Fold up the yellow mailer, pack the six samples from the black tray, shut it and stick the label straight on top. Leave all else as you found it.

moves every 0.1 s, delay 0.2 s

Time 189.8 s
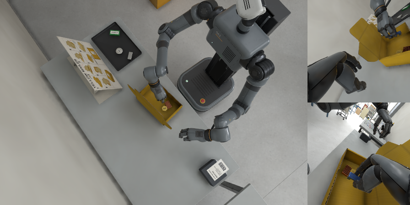C577 R512853340500600500549500413013t517529624i524558626m506559624r486543556e521830443 L545828280467594488594531484040t517481623i526425625m506425625r487460567e635845325

R500535501
R501526500
R500513500
Ri499487495m500493497
R500503501
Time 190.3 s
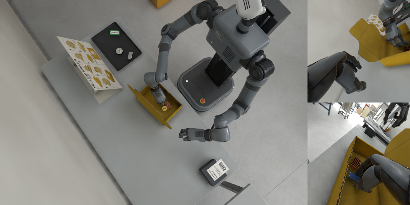C577 R511870341500600500549500413013t517529624i524557625m506559624r486543556e525834444 L545828280467594488594531484040t517481623i526425625m506425625r487460567e635845325

hold
Rt502516496i499490497m500495499
Rt501505499i500497499m500498500
Rt500499500i500501500m500501500
Rt500499500i500501500
Rt500499500i500502500m500502500
Rt500498500i500503500m500503500
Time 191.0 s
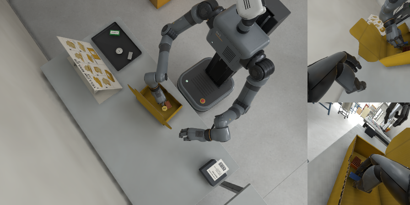C577 R512870341500600500549500413016t516527624i524558626m506560624r486543556e525834444 L545828280467594488594531484040t517481623i526425625m506425625r487460567e635845325

Rt500495500i501508500m500506500r500499502
Rt501489499i502516499m500511500r500499505
Rt501485499i502519498m500512500r500499505
Rt501487499i502519498r500499505
Rt500491499r500499505
Rt500497500i500501501m500503501r500499504
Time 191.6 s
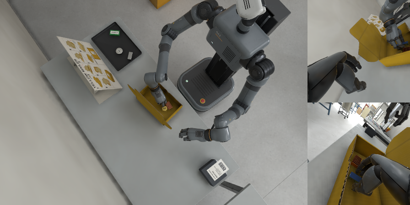C577 R512871341500600500549500413043t517515623i526576624m506573624r487542561e525834444 L545828280467594488594531484040t517481623i526425625m506425625r487460567e635845325

Rt500506501i499495502m500502501r500499503
Rt500511500i500496501m500498500r500499501
Rt500516499i500494500m500495499r500500498
Rt501519497i499491499m500492498r500500497
Rt501515497i499491499r500500497
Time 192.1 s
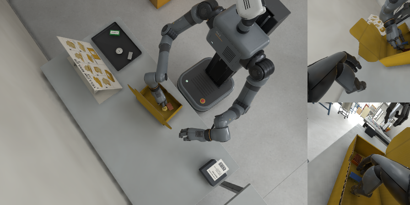C577 R512871341500600500549500413042t517518623i526579625m506574624r487540566e525834444 L545828280467594488594531484040t517481623i526425625m506425625r487460567e635845325

Rt499491501i500500501m500506501r500500503
Ri500504501
Ri501506501r500500503
hold
Ri500505500
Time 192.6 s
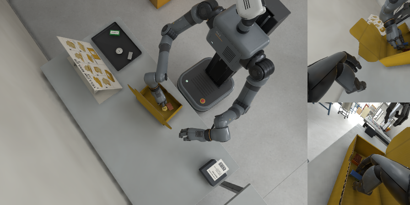C577 R511871341500600500549500413037t517520623i526573625m506575624r487540567e525834444 L545828280467594488594531484040t517481623i526425625m506425625r487460567e635845325

R500498500
R500482500
R500464499i500500501
R500456499i500498500
R499457502500501500500
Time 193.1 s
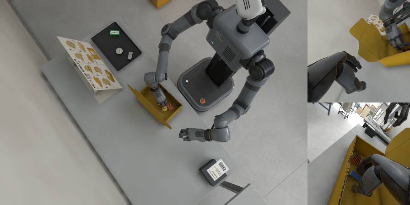C577 R511866341500600500549500413043t516518623i526578625m506576624r487540567e523832444 L545828280467594488594531484040t517481623i526425625m506425625r487460567e635845325

R491466511500506500500
R483476522500510500500i500499500
R476485533500513500500
R471491540500515499500e504503532
R469495542500515499500
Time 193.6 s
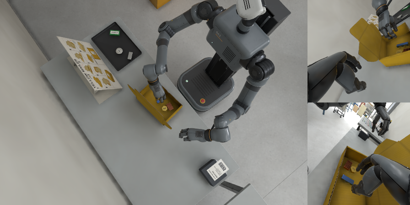C577 R506847347499600500540500408042t516517623i526576625m506576624r487540567e520829451 L545828280467594489594531484040t517481623i526425625m506425625r487460567e635845325

R469496541500514500500
R468498541501513500500
R469499542501513500500
R469500541500512500500
R469500541500512500500
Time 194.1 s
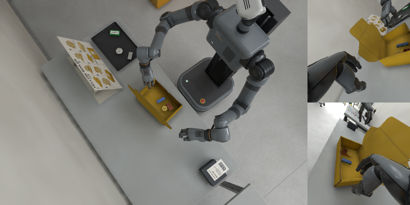C577 R489845370500600499513499401042t516517623i526576625m506576624r487540567e523829469 L545828280467594489594531484040t517481623i526425625m506425625r487460567e635845325

R469501541501512500500
R468502542501512501500e508498519
R468503541501511501500
R468504541500512500500
R469504541500512500500
